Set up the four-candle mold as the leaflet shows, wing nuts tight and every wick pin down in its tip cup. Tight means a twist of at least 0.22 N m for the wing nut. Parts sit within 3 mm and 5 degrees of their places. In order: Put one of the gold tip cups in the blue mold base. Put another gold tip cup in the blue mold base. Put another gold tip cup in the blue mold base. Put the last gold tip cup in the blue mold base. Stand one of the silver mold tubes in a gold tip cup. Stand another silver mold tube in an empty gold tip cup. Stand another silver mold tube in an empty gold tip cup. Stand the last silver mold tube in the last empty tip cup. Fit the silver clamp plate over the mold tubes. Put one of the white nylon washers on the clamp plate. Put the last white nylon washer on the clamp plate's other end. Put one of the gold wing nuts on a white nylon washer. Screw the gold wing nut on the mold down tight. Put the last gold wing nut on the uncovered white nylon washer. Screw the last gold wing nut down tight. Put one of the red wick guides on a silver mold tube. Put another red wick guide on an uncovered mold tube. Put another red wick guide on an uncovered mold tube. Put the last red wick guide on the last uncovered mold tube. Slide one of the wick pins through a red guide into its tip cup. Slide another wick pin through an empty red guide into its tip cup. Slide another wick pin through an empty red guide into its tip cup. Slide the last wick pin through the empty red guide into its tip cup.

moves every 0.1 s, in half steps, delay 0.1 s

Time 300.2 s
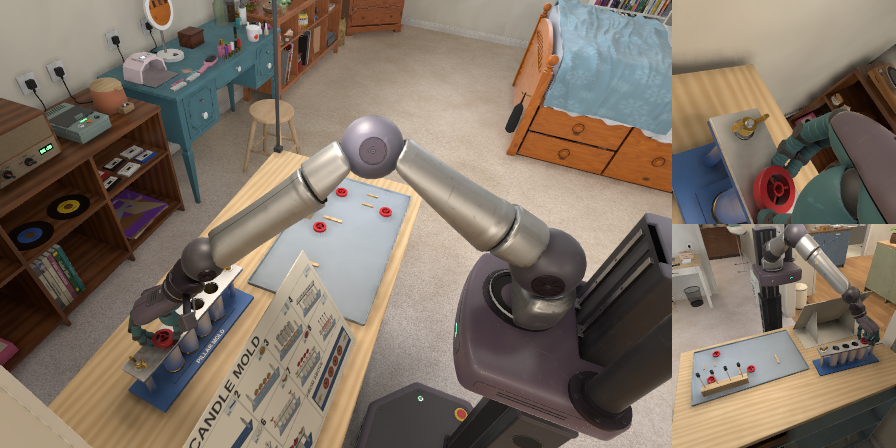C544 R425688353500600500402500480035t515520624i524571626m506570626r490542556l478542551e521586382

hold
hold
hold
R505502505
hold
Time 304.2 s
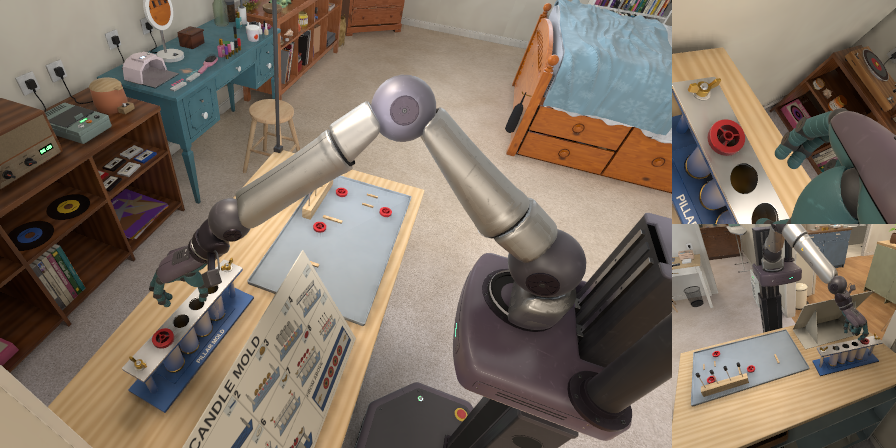C544 R436676371500600500401500488054t515512625i523581625m506581625r490540566l479539559e533571390

R581474615500514498500
R581478615500514498500
R581482615500516498500
R583492615500516500500
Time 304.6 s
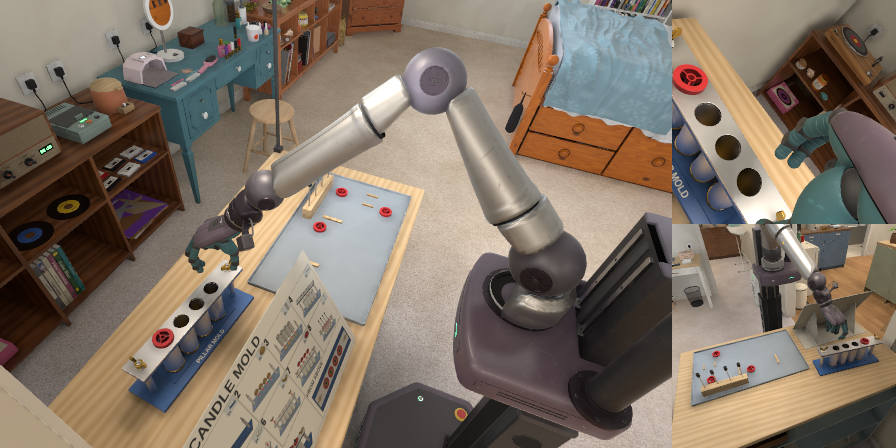C544 R449672391500600500400500496054t515512625i523581625m506581625r490540566l479539560e546564400

R581500615500514500500
R583510615500514500500
R581520615500514500500
R581530613500514500500
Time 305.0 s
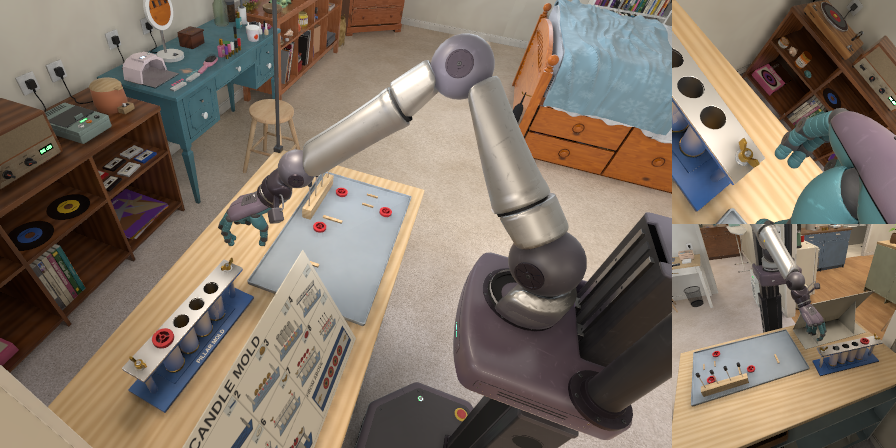C544 R464672412500600500400500506054t515512625i523581625m506581625r490540566l479539560e560562412

R578540611500514500500
R576548608500514500500
R575554606500514500500
R573560604500514500500
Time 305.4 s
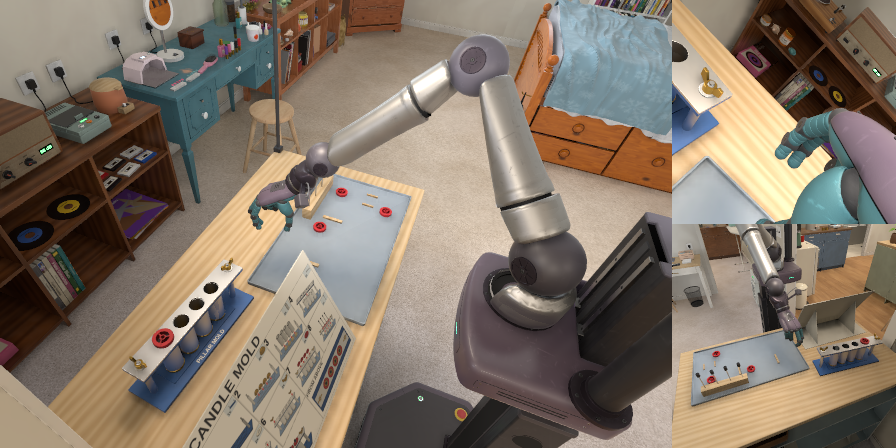C544 R475677428500600500401500513054t515512625i523581625m506581625r490540566l479539560e567566419

R573564602500514500500
R573566602500512500500
R572566600500512500500
R572564600500512500500
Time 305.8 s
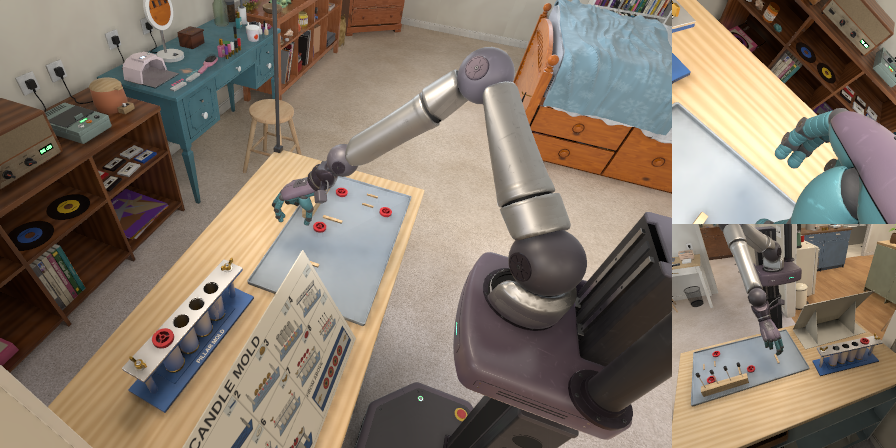C544 R487688446500600500402500521054t515512625i523581625m506581625r490540566l479539560e576574429

R570564600502514500500
R568560595502514500500
R559554582502512500500e556570536
R546540560500508500500e547560527
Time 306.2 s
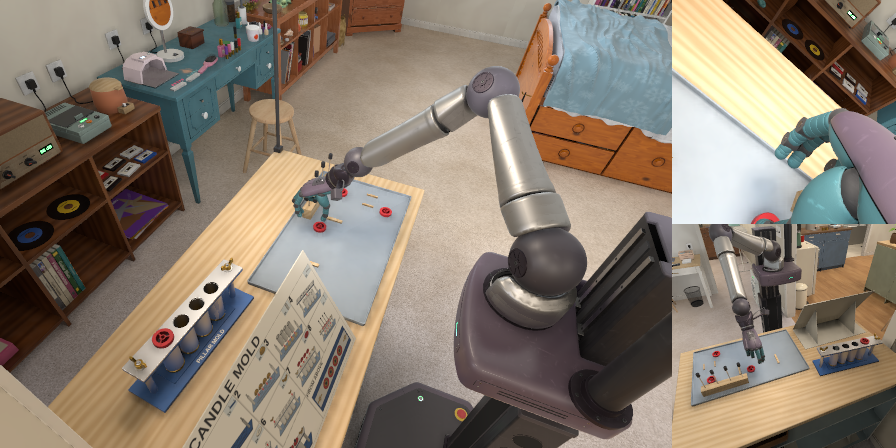C544 R500700465500600500404500529054t515512625i523581625m506581625r490540566l479539560e588589438

R528522534
hold
hold
hold
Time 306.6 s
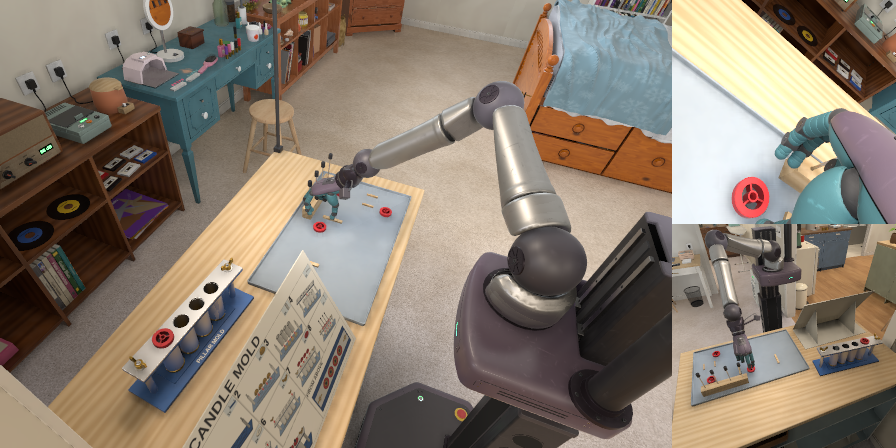C544 R504704471500600500405500531054t515512625i523581625m506581625r490540566l479539560e592593440

hold
R500526500
R498554500
R498574500
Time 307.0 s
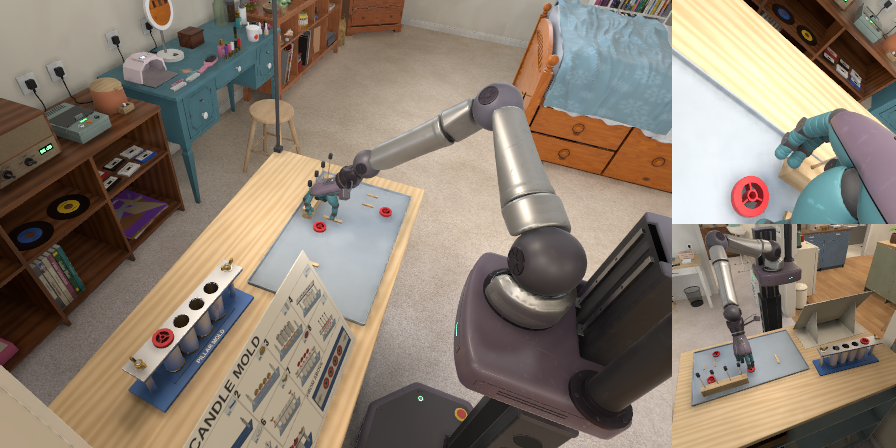C544 R504706471500600500405500531054t515512625i523581625m506581625r490540566l479539560e592594441

R498574498
R500550498
hold
R502508498
